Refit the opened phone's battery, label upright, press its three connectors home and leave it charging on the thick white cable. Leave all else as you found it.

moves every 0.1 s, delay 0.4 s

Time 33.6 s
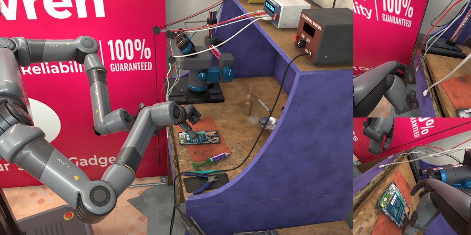C536 R514686488561579508500489599041t517507618i527585619m506544572r487540564e444665383 L476705505573568507528479406010t517472607i526435609m506456575r487460567e407635547

hold
Rt504502501i500504500m500500501
Rt528517502i501514499m500500515r500499507
Rt550541492i503533495m500529544r500509533
R500500500t550564474i505547482m500581542r497550552
Rt521573459i504540479m500600513r492593530
Rt491560463m500575486r491593495
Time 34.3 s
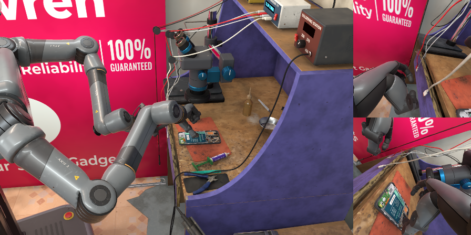C536 R514686488561579508500490599041t520508619i527588619m506544576r487540567e445665383 L476705505573568507528479406010t517472607i526435609m506456575r487460567e407635547

Rt483533479i501509492
Rt491510495i500499501m500507494
Rt496494506i497477519m500482511r500499500
Rt493480512i494445530m500434515r504462516
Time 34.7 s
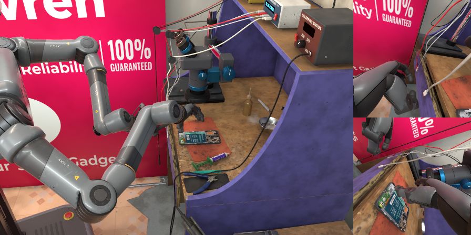C536 R514686488560579508500490599038t577580588i533638602m506631619r482609620e445665384 L476705505573568507528479406010t517472607i526435609m506456575r487460567e407635547

Rt482467511i492422523m500405484r508417502
Rt470457502i493430507m500423458r507413467
Rt470462495m500464458r504444452
Rt479476493i499483496
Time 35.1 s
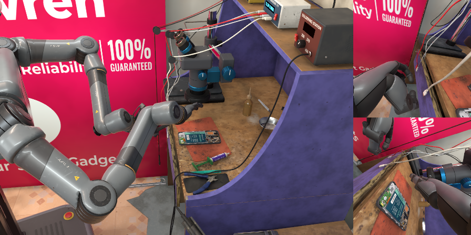C536 R514686488560579508500490599018t562597580i532628610m506635616r479635605e445665383 L476705505573568506528479406010t517472607i526435609m506456575r487460567e407635547

Rt490491495i500497499m500498493r500497488
Rt490495495m500500495r500499494
R500500499501500501500t490497494i501507503r500501495
R501499499502501503500t490496496i500506502
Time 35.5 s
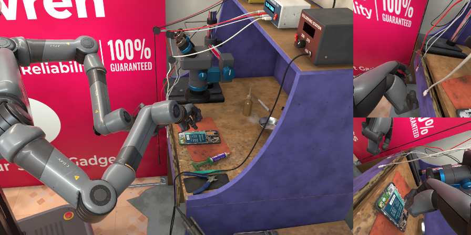C536 R514686488560579508500490599000t535551587i523545623m506544581r487541577e445665384 L476705505573568507528479406010t517472607i526435609m506456575r487460567e407635547

R501499498505501506500t491497495
R502498496507502509500t491496496
R502499494508503511500t491496494
R503498495510503512500t491495496
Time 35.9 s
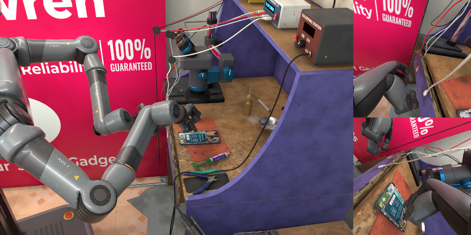C536 R514686488560580509500489599000t535547586i523536619m506544575r487540568e445665383 L476705505573568507528479406010t517472607i526435609m506456575r487460567e407635547

R503498495510502513500t492495494i501513506
R503498495510502513500t492494496i501517508
R503499494510503513500t492494494i501514507
R502499494510503513500t492495495i501518509
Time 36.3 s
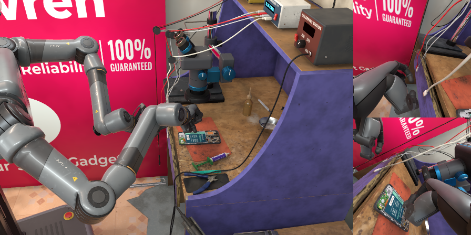C536 R514686486548586516506478597000t535546586i522532616m506544575r487541567e444665381 L476705505573568507528479406010t517472607i526435609m506456575r487460567e407635547

R502499494510503512500t496499497
R503499494510503512500t499501498i500503501
R502499495509502512500t498501498
R502500496508502511500
